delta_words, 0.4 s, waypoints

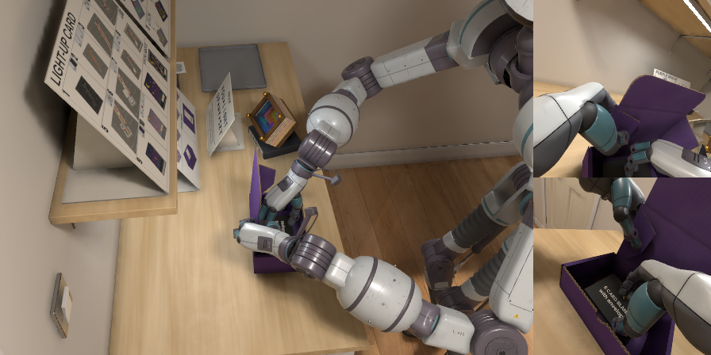R 49 1215 1021, -2 100 -7, -88 -5 -48, 49, tips 21 23 153, 30 93 154, 6 92 154. L -22 1110 937, -9 57 81, 100 6 7, 4, tips 21 -42 150, 27 -65 152, 6 -67 151. Base. Camera 2063, 1 71 71, 100 -1 0

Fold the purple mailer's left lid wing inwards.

R left 1 down 14 away 1 tipleft 1 open 1t500501500i500500500m500502501 L left 2 down 2 near 1 tipaway 0 close 4t503476491i501524491m501511497 B500500500
